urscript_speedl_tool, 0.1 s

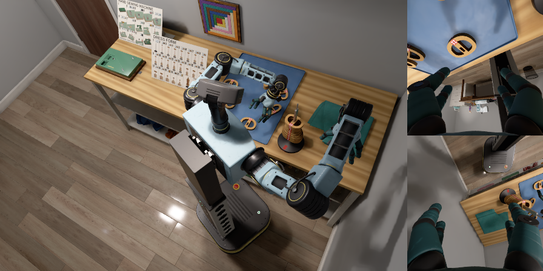R 338 1013 513, 0 100 0, -59 0 80, 112, tips 19 -66 131, 19 66 131, -19 66 131, -19 -66 131. L 76 1356 918, -54 81 -22, 37 -1 -93, 86, tips 18 51 131, 19 -51 131, -19 -51 131, -19 51 131. Base. Camera 1504, -14 85 51, 99 16 0

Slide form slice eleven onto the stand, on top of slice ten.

speedl(in_tool([0.000, 0.000, 0.000, 0.00, 0.00, 0.00]), a=5) # right
rq_move(0) # right
set_thumb([0.000, 0.000, 0.000]) # right
set_index([0.000, 0.000, 0.000]) # right
set_middle([0.000, 0.000, 0.000]) # right
set_ring([0.000, 0.000, 0.000]) # right
speedl(in_tool([-0.009, -0.040, 0.112, 0.85, 0.00, 1.17]), a=5) # left
rq_move(57) # left
set_thumb([0.000, 0.000, 0.000]) # left
set_index([0.000, 0.000, 0.000]) # left
set_middle([0.000, 0.000, 0.000]) # left
set_ring([0.000, 0.000, 0.000]) # left
set_base([0.000, 0.000, 0.00])
